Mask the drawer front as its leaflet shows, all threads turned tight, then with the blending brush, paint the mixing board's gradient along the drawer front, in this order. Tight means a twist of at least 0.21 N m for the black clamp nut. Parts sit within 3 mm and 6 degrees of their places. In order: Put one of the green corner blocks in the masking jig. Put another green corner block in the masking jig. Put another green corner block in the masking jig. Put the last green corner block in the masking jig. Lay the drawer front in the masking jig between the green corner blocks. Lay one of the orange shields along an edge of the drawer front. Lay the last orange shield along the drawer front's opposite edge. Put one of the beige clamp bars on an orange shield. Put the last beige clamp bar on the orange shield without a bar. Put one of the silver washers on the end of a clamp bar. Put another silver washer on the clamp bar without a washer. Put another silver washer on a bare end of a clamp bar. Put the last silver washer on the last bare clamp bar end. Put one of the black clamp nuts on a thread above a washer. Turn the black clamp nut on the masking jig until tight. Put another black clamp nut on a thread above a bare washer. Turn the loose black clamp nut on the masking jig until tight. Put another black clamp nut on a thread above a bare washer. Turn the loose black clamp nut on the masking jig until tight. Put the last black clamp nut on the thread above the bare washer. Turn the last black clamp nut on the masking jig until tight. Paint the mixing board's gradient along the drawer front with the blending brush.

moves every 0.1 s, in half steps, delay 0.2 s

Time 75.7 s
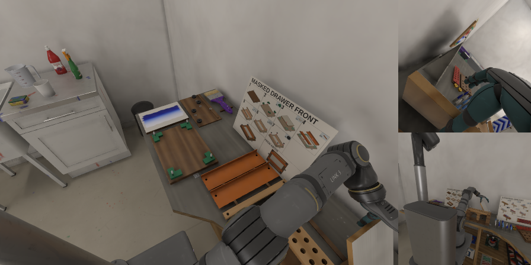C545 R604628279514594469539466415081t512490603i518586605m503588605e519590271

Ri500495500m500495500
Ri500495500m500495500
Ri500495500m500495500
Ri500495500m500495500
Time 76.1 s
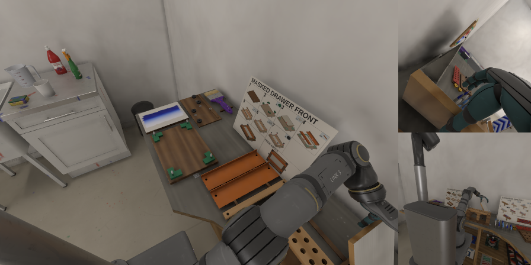C545 R604628279514594469539466415077t512490604i518578605m503582605e519590271

Ri500495500m500495500
Ri500495500m500495500
Ri500495500m500495500
Ri500495500m500495500
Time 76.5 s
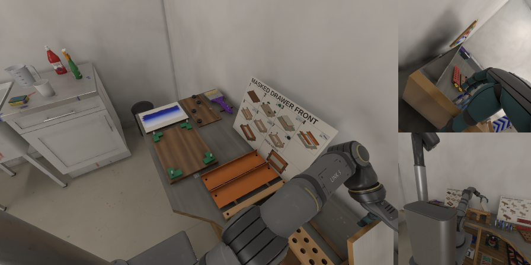C545 R604628279514594469539466415072t512490603i518572605m503576605e519590271

Ri500495500m500495500
Ri500495500m500495500
Ri500495500m500495500
Ri500495500m500495500
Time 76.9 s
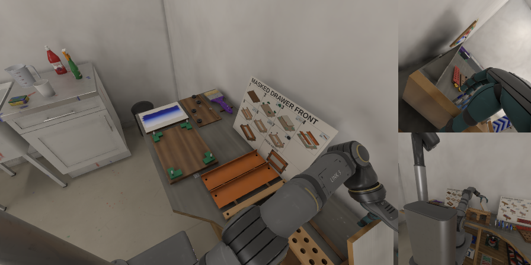C545 R604628279514594469539466415066t513490603i518566605m503570605e519590271

Ri500495500m500495500
Ri500495500m500495500
Ri500495500m500495500
Ri500495500m500495500
